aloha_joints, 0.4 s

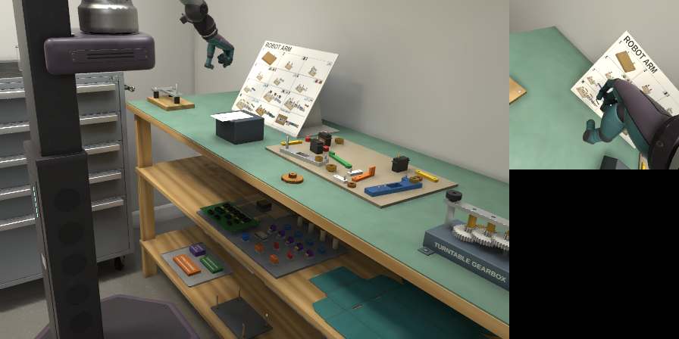R joints -50 49 -21 101 26 -2 4, 534 291 1027, 0 2 -100, 98 19 0, 29, tips 16 17 107, 16 77 107, 6 43 74, -10 40 66, -21 39 59. Torso joints 877. Base. Camera -315 -1199 1301, 53 77 -36, 83 -55 4
[-0.880, 0.857, -0.365, 1.768, 0.460, -0.042, 0.070, 0.30, 0.016, 0.017, 0.107, 0.016, 0.077, 0.107, 0.006, 0.043, 0.074, -0.010, 0.040, 0.066, -0.021, 0.039, 0.059, 0.877, 0.000, 0.000, 0.000]

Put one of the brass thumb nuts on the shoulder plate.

[-0.276, 0.778, 0.033, 1.859, 0.111, -0.154, -0.089, 0.30, 0.016, 0.016, 0.107, 0.016, 0.077, 0.107, 0.006, 0.043, 0.074, -0.010, 0.040, 0.066, -0.021, 0.039, 0.059, 0.877, 0.000, 0.000, 0.000]
